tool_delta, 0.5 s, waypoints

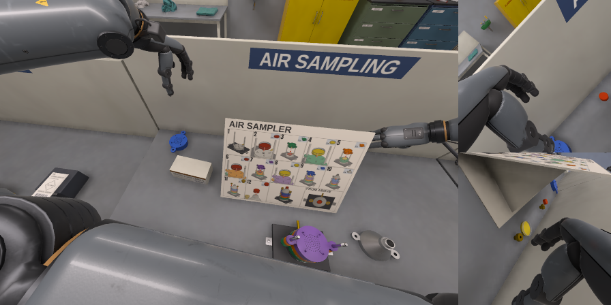R 531 444 352, 3 88 48, -100 0 6, 86, tips 17 -4 123, 28 98 126, 6 100 125, -13 41 67. L -143 236 416, 0 100 1, -37 1 -93, 70, tips 16 -3 124, 27 -90 125, 6 -90 125, -13 -40 67. Base. Camera 591, 0 81 58, 100 0 0

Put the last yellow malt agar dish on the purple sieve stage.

R498642589487516472491t499504500i500495498m500493500r500500500 L500500500500500500501t500500500i500500500m500500500r500500500
